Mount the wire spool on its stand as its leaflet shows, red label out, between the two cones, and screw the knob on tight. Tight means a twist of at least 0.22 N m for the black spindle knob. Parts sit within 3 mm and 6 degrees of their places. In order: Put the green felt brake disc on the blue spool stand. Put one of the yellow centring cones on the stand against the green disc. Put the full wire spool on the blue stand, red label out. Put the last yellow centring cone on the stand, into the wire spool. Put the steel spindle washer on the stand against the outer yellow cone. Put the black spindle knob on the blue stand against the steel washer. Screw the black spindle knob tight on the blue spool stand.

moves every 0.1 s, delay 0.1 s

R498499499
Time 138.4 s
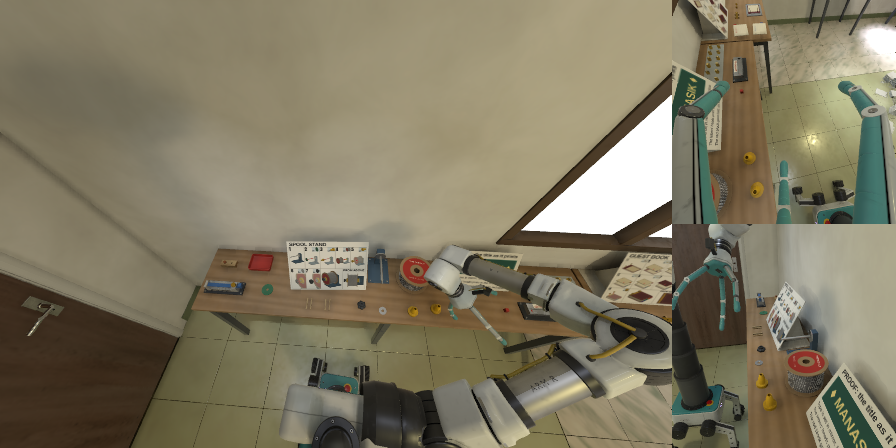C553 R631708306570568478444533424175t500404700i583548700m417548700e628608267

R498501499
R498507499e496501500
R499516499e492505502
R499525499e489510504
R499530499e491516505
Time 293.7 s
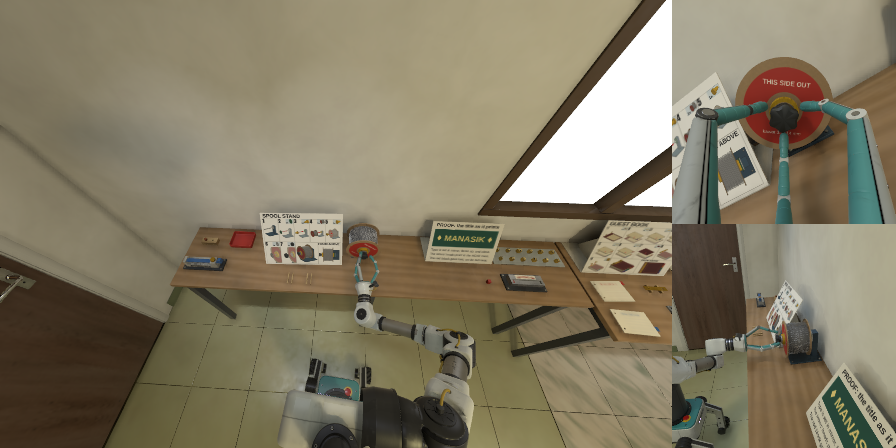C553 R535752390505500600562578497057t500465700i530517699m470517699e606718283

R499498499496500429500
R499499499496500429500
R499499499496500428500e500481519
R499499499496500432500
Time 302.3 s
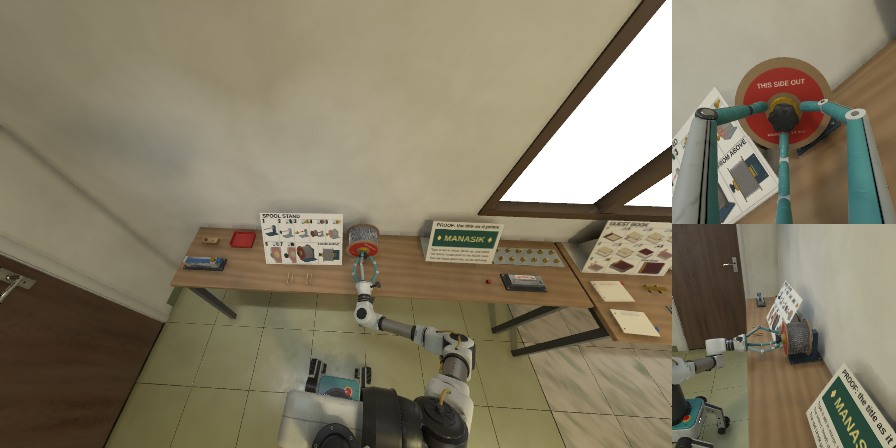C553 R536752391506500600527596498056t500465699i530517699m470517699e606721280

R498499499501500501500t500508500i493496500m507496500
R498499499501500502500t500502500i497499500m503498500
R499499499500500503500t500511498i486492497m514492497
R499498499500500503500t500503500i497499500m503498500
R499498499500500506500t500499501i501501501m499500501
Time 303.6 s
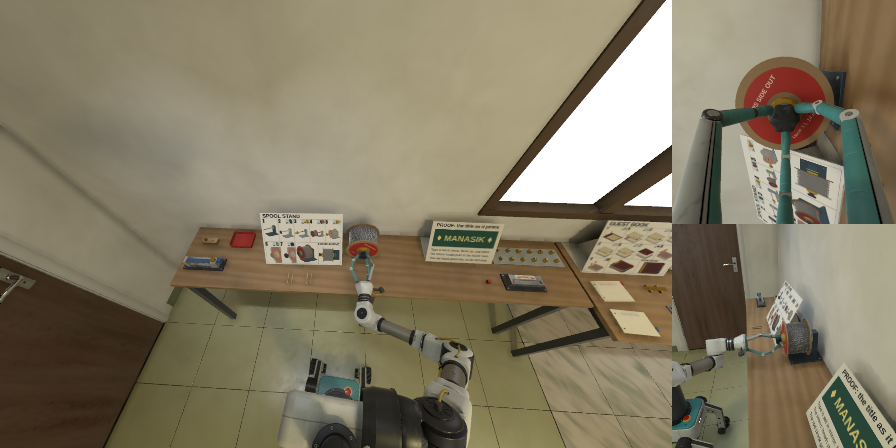C553 R536752391506500600430571504039t500475698i523511699m478516699e604727273

R498498498504500568500i464485486m531475486e496511485
R499498498504500568500
R499498498504500569500i463487486m530475486
R499498498504500569500e495510486
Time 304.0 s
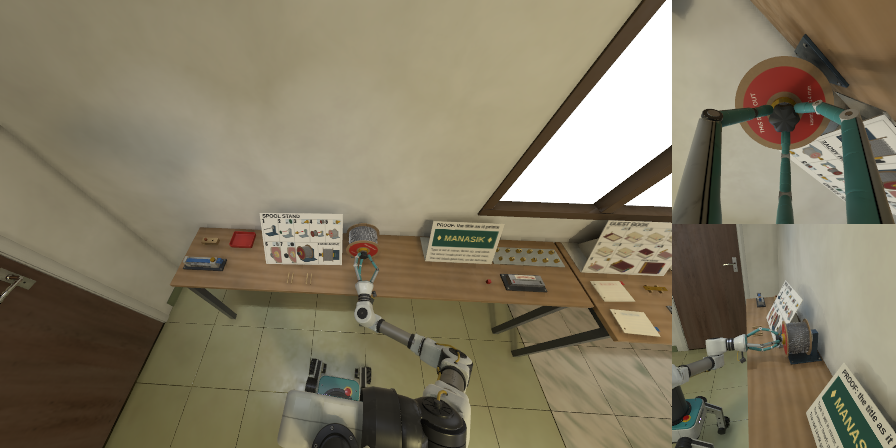C553 R535752391505501600400504505039t500475698i523511699m478516699e602731267

R499497498504500569500
R499497499504500568500m530474486
R499497498504500568500e494509487
R499497498504501569500i462489486m529473486
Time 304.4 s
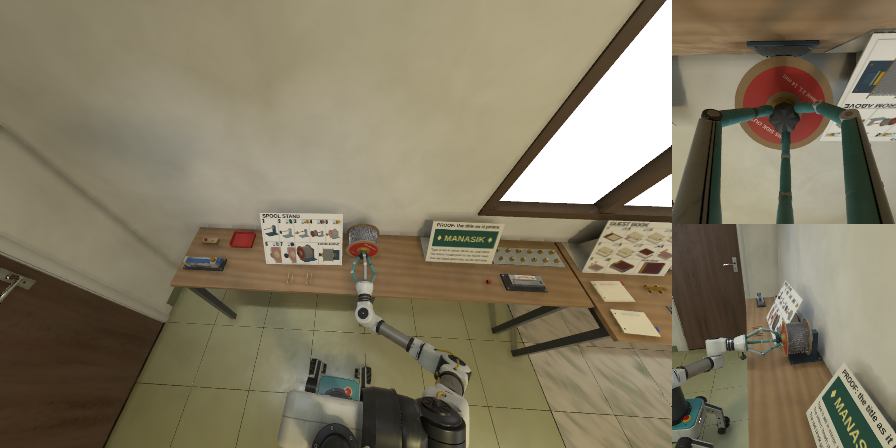C553 R535753391505501600425434504039t500475698i524510699m479516699e600734263

R499497498504501569500e493508488
R500497498504501565500
R500497498503500548500
Ri461491486m528472486
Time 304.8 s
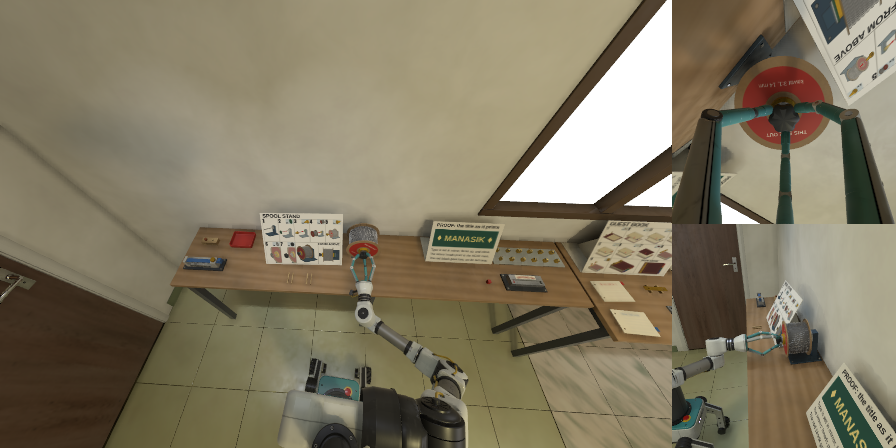C553 R535753391505501600489401501039t500474698i524510699m479516699e597737259

hold
R500498498501500505500
hold
Ri461492486m528471486
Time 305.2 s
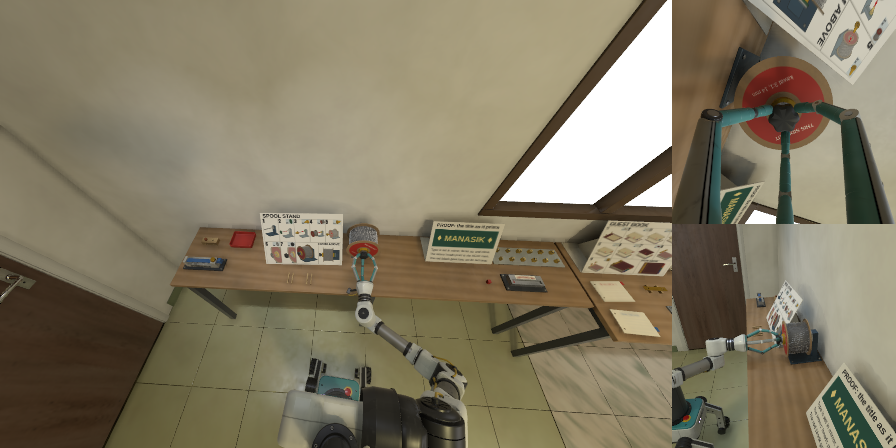C553 R536753391504500600505400500039t500474698i523510699m478515699e597738259

hold
Ri460493486
Rt500513497i480494495m515486495
Rt500501500i500499500m501500500
Rt500499500i501500500m499501500
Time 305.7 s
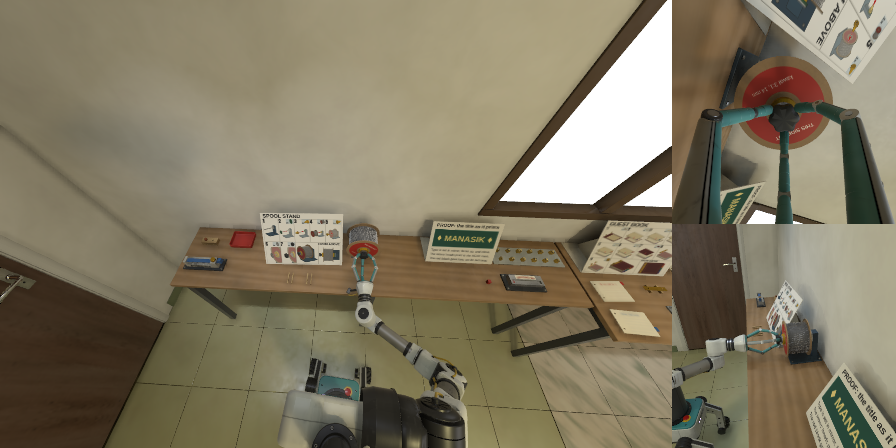C553 R536753391504500600505400500041t500473699i525510699m477514699e597738259

Rt500499500i500502500m498501500
Rt500499500i500502500m498501500
Rt500499500i500502500m498501500
Rt500491500i507507500m492504500
Rt500483500i511510500m488506500
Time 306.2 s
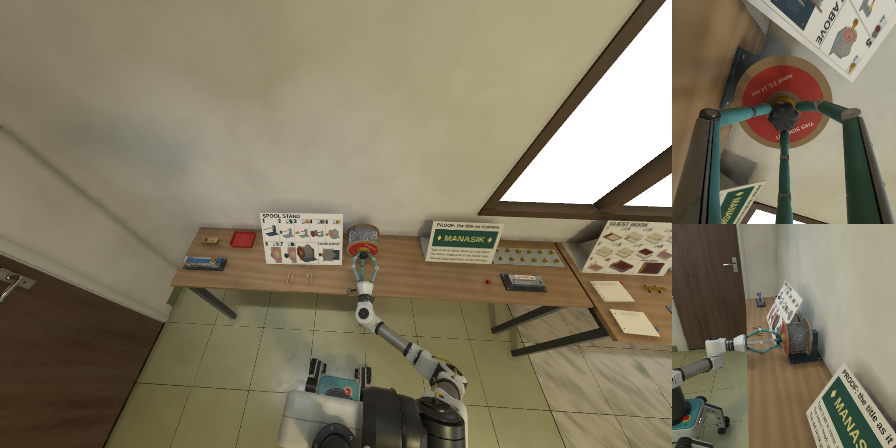C553 R536752391505500600506400500047t500470699i527512699m474516699e597738259

Rt500485500i512509500m487507500
Rm492504500
Ri503503500
hold
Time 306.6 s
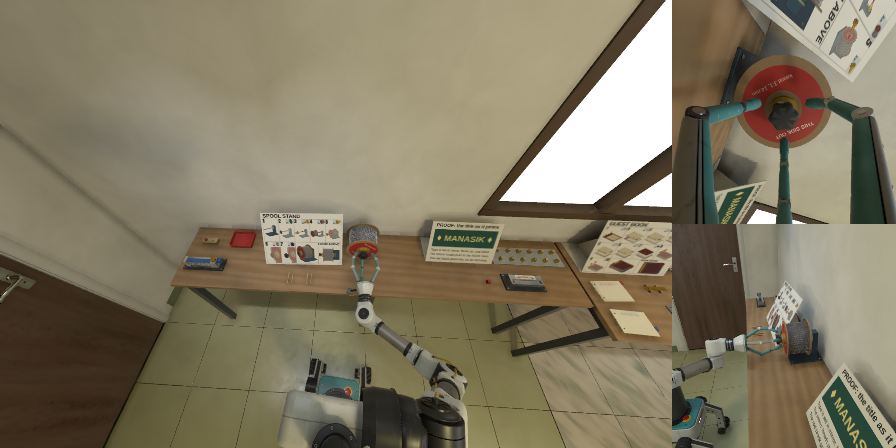C553 R536752391505500600506400500079t500453699i540523699m461523699e597738259

R499498498
R498498496
R498499491
R498499486
R498499480
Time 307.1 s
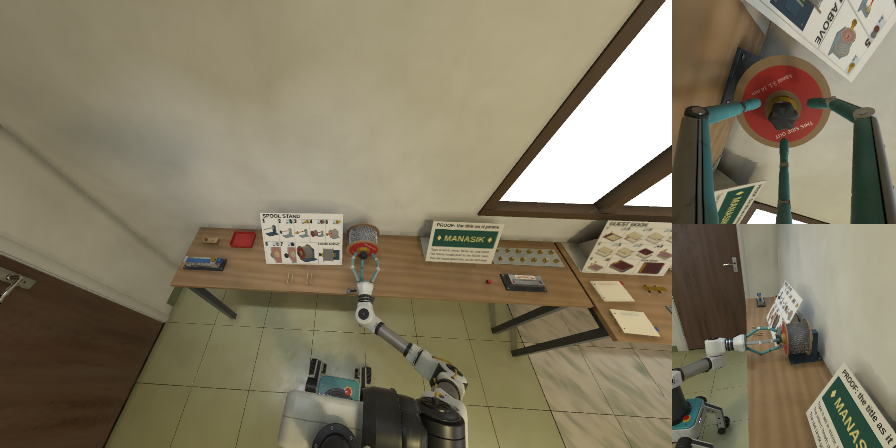C553 R535752389504500600506400500080t500453699i540523699m461523699e597738258

R498498474
R497496469e510499483
R497495464e512498480
R497493460e512498478
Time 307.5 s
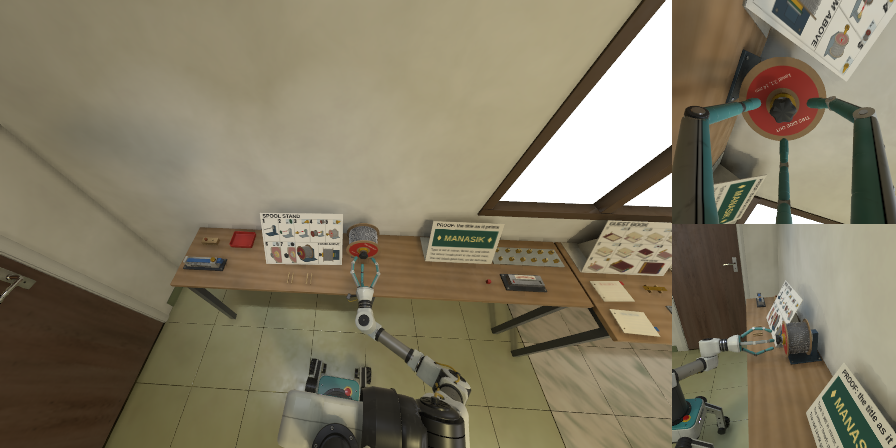C553 R535752381504500600506400500080t500453699i540523699m461523699e600738252

R497490458e512498476
R497489459e511497476
R497489464e509497479
R498491471e508497483
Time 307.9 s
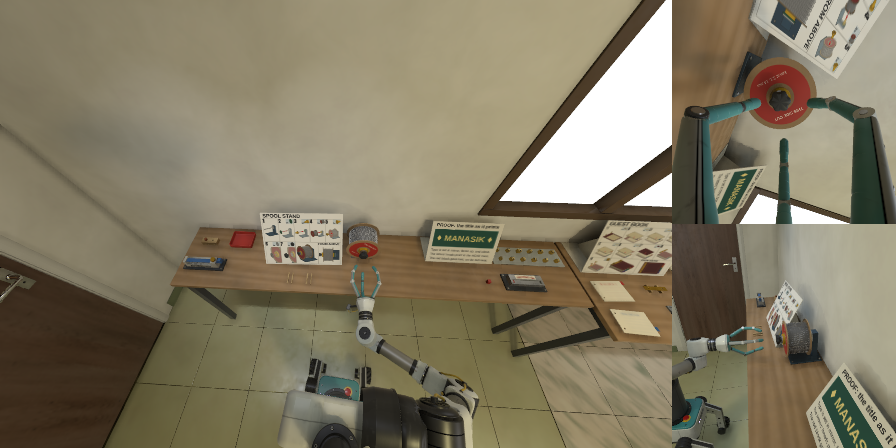C553 R534749368504501600506400500080t500453699i540523699m461523699e604737245

R498493478e506497488
R498495485
hold
hold
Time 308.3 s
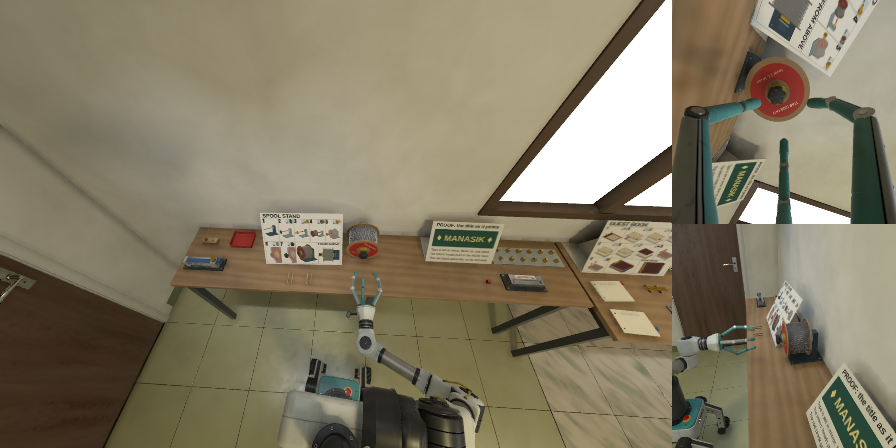C553 R534747362504500600506400500080t500453699i540523699m461523699e605736241

hold
hold
hold
hold
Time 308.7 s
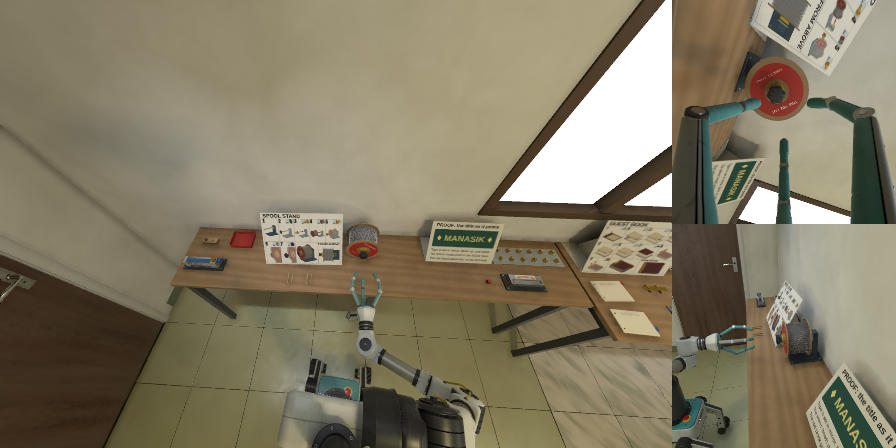C553 R534747361505500600506400500080t500453699i540523699m461523699e605737241

hold
hold
hold
hold
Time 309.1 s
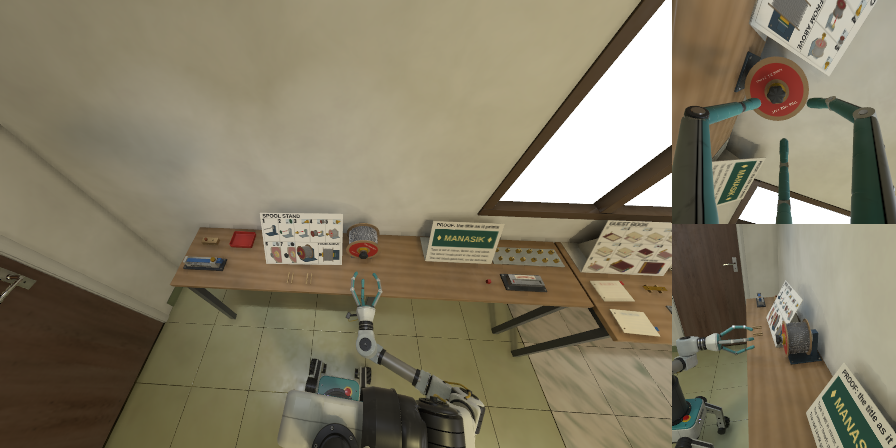C553 R534747361505500600506400500080t500453699i540523699m461523699e605737241

done
